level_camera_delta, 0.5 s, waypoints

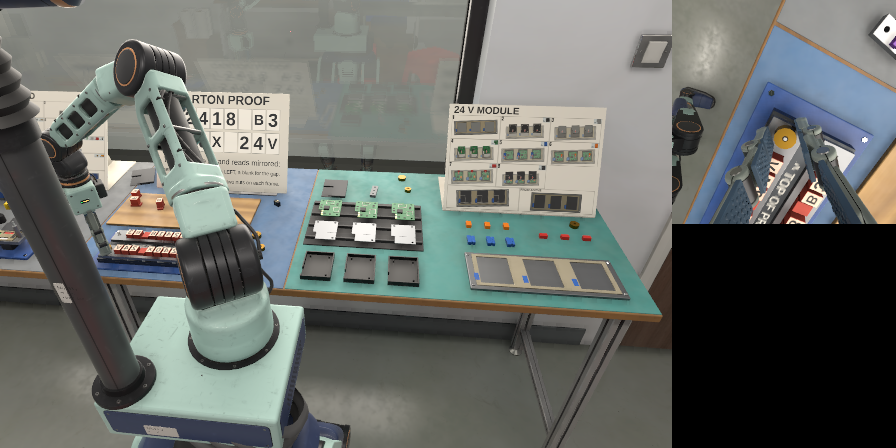R -598 701 893, 0 100 1, -58 -1 81, 28. Base. Camera 746, -1 59 81, 100 2 0

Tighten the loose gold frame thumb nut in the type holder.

R500500500500502500486 B500500500
